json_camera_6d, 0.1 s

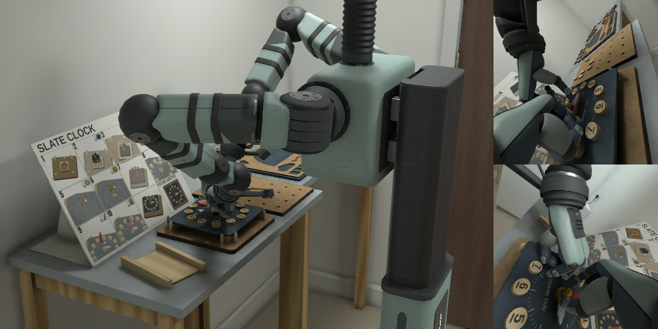R -73 87 1723, 1 94 34, -85 18 -49, 12, tips 12 22 104, 13 57 105, 6 37 63, -8 34 55. L -58 128 1691, -8 85 52, 32 52 -79, 0, tips 18 -37 67, 14 -40 105, 5 -36 62, -8 -34 55. Base. Camera 741, 0 -94 -34
{"right": {"position": [-0.073, 0.087, 1.723], "rotation": [0.519, 0.284, -0.806, -0.855, 0.182, -0.486], "gripper": 0.012, "thumb": [0.012, 0.022, 0.104], "index": [0.013, 0.057, 0.105], "middle": [0.006, 0.037, 0.063], "ring": [-0.008, 0.034, 0.055]}, "left": {"position": [-0.058, 0.128, 1.691], "rotation": [0.944, -0.102, 0.313, 0.319, 0.517, -0.795], "gripper": 0.000, "thumb": [0.018, -0.037, 0.067], "index": [0.014, -0.040, 0.105], "middle": [0.005, -0.036, 0.062], "ring": [-0.008, -0.034, 0.055]}, "base": [0.000, 0.000, 0.000]}

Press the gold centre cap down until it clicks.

{"right": {"position": [-0.074, 0.092, 1.725], "rotation": [0.519, 0.284, -0.806, -0.855, 0.181, -0.486], "gripper": 0.012, "thumb": [0.013, 0.023, 0.105], "index": [0.013, 0.056, 0.106], "middle": [0.006, 0.037, 0.063], "ring": [-0.008, 0.034, 0.055]}, "left": {"position": [-0.058, 0.134, 1.692], "rotation": [0.945, -0.102, 0.311, 0.318, 0.516, -0.796], "gripper": 0.000, "thumb": [0.018, -0.037, 0.067], "index": [0.014, -0.041, 0.105], "middle": [0.005, -0.036, 0.062], "ring": [-0.008, -0.034, 0.056]}, "base": [0.000, 0.000, 0.000]}
